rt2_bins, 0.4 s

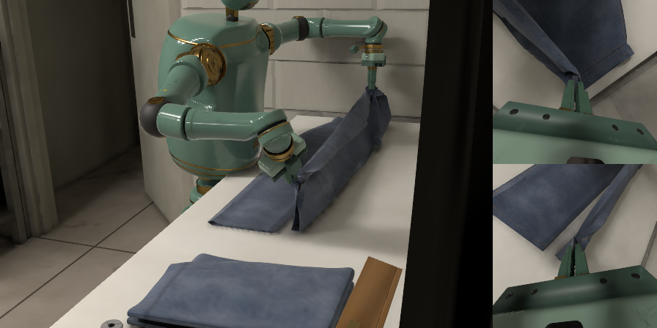R 413 -438 144, -1 62 -78, 53 67 52, 4. L 416 507 159, 0 -18 -98, -54 83 -16, 5. Base. Camera 872 -1826 700, -36 87 -33, 93 37 -4

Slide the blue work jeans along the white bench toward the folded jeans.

0 97 128 109 132 117 143 252 105 127 107 128 125 111 255 128 128 128
